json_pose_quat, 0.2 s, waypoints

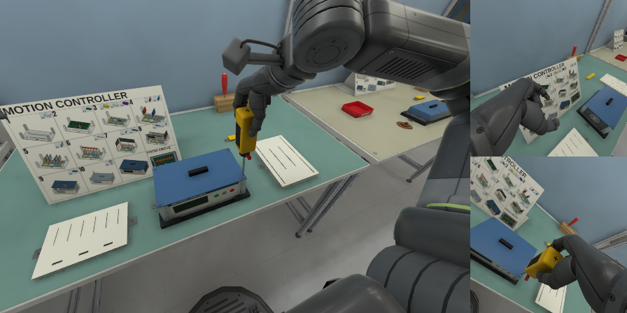R 388 -190 281, 3 1 -100, 100 8 3, 36, tips 21 21 125, 23 73 125, 5 71 125, -11 43 56, -22 42 51. L 546 314 305, -22 -60 -77, -94 33 0, 30, tips 15 -15 124, 15 -78 126, 6 -44 74, -10 -40 66, -22 -38 59. Base. Camera 99 -31 501, 65 -29 -70, -38 -92 2
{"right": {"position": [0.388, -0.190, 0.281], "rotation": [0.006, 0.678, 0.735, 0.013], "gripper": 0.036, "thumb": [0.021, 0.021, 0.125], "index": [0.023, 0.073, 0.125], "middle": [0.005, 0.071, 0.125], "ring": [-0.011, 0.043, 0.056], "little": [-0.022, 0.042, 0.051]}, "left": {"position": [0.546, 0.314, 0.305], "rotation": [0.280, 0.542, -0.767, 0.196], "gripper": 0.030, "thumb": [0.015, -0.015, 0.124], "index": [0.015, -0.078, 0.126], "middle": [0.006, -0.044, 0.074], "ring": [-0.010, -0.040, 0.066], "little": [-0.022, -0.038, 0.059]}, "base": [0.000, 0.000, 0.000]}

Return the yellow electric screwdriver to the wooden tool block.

{"right": {"position": [0.388, -0.189, 0.282], "rotation": [0.006, 0.679, 0.734, 0.012], "gripper": 0.021, "thumb": [0.019, 0.042, 0.120], "index": [0.023, 0.061, 0.123], "middle": [0.005, 0.063, 0.122], "ring": [-0.011, 0.043, 0.055], "little": [-0.021, 0.042, 0.051]}, "left": {"position": [0.547, 0.314, 0.305], "middle": [0.006, -0.044, 0.073], "little": [-0.021, -0.039, 0.059]}}
